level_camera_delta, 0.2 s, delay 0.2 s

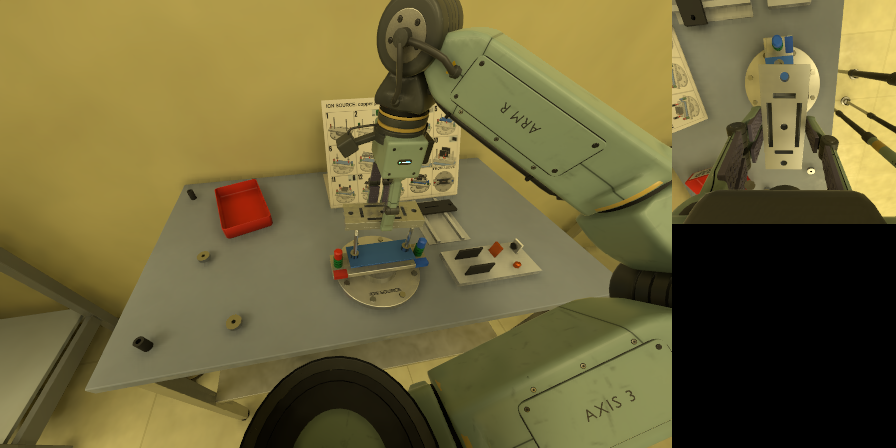R 85 278 309, -1 100 0, 8 0 -100, 52. Base. Head 2 45. Camera 1329, 0 71 70, 100 0 0

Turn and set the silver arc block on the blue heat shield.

R513512505501490499492 B500500500
